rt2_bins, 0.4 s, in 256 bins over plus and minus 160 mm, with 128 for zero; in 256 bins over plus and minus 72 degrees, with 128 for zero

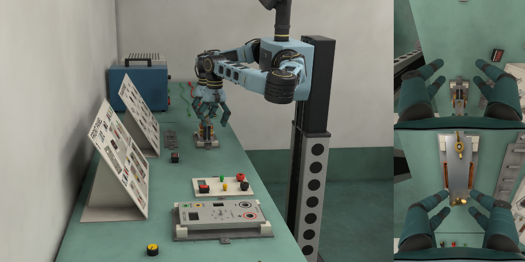R 366 -39 114, 0 0 -100, 100 2 0, 36, tips 19 -26 131, 19 26 131, -19 26 131, -19 -26 131. L 363 236 161, 0 0 -100, 100 -1 0, 55, tips 19 36 131, 19 -35 131, -19 -35 131, -19 36 131. Base. Camera 581 1778 635, -9 -95 -31, -100 10 1

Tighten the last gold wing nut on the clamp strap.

0 128 127 128 127 128 206 173 128 128 128 128 128 128 128 128 128 128 128 128 128 128 128 128 128 128 127 128 128 128 128 128 128 128 128 128 128 128 128 128 128 128
